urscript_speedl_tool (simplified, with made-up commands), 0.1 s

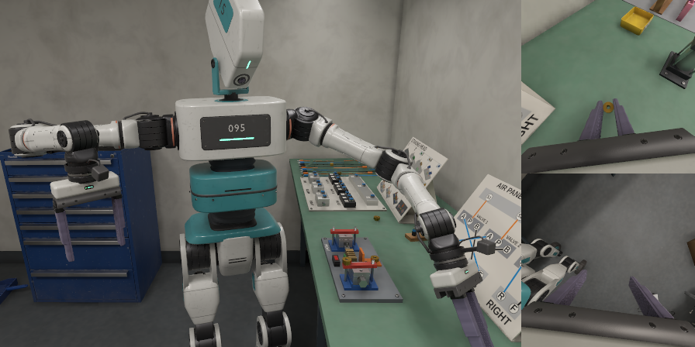R -384 394 735, 0 100 0, -77 0 -63, 100. L 439 552 580, 24 84 -49, -75 -16 -64, 24. Base. Camera 602, 0 29 96, 100 2 0

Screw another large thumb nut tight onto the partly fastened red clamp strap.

right: speedl(in_tool([0.000, 0.000, 0.000, 0.00, 0.00, 0.00]), a=5)
right: rq_move(55)
left: speedl(in_tool([-0.074, -0.042, -0.098, -0.09, -0.34, -1.83]), a=5)
left: rq_move(231)
set_base([0.000, 0.000, 0.00])
